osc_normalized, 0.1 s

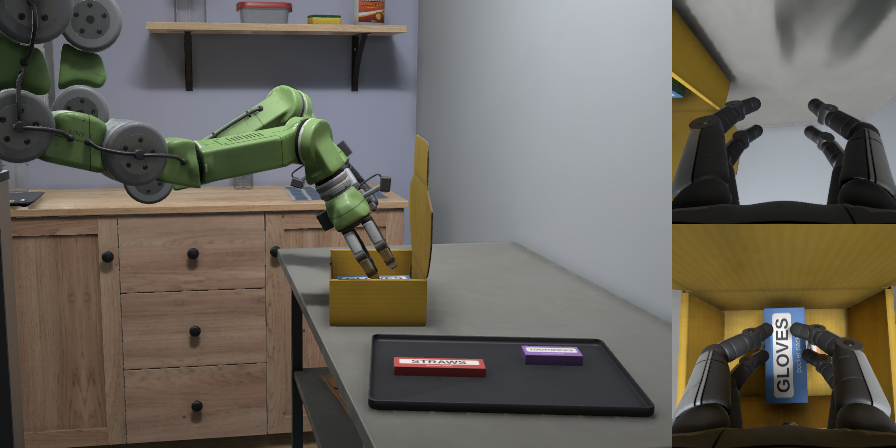R 607 2 72, 51 -3 -86, -4 -100 1, 17, tips 18 -19 145, 18 15 144, -18 30 147, -18 -27 146. L 599 256 135, 61 -9 -79, 14 99 0, 52, tips 18 34 147, 18 -34 147, -18 -34 147, -18 34 147. Base. Camera 450 -1423 402, 5 98 -18, 100 -5 0

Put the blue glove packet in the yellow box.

[-0.001, -0.002, -0.008, 0.000, 0.000, 0.000, 0.72, 0.000, 0.000, 0.000, 0.000, 0.000, 0.000, 0.000, 0.000, 0.000, 0.000, 0.000, 0.000, -0.002, -0.001, 0.002, 0.000, 0.000, 0.000, 0.17, 0.000, 0.000, 0.000, 0.000, 0.000, 0.000, 0.000, 0.000, 0.000, 0.000, 0.000, 0.000, 0.000, 0.000, 0.000]
